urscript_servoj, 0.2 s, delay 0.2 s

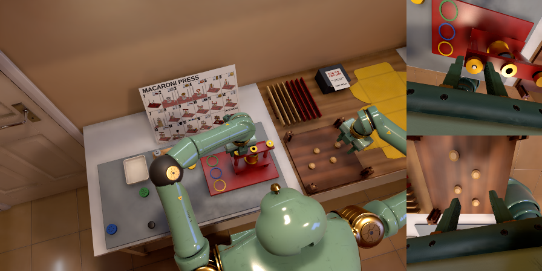R joints 131 86 -108 122 -124 121 -109, 385 -407 182, 0 0 -100, -97 -23 0, 50. L joints 138 9 -117 95 150 -84 96, 461 10 217, 0 0 -100, 1 -100 0, 37. Torso joints 253. Base. Camera 75 193 1240, 43 -6 -90, -26 -96 -5
servoj([2.2782, 1.5070, -1.8926, 2.1298, -2.1688, 2.1147, -1.8981]) # right
rq_move(138) # right
servoj([2.4049, 0.1548, -2.0393, 1.6661, 2.6220, -1.4582, 1.6808]) # left
rq_move(169) # left
set_torso([0.253])
set_base([0.000, 0.000, 0.0000])

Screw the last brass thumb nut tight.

servoj([2.2788, 1.5073, -1.8921, 2.1299, -2.1691, 2.1157, -1.8988]) # right
servoj([2.4241, 0.1497, -2.0591, 1.6706, 2.6322, -1.4343, 2.4365]) # left
rq_move(216) # left
set_base([0.000, 0.000, 0.0001])
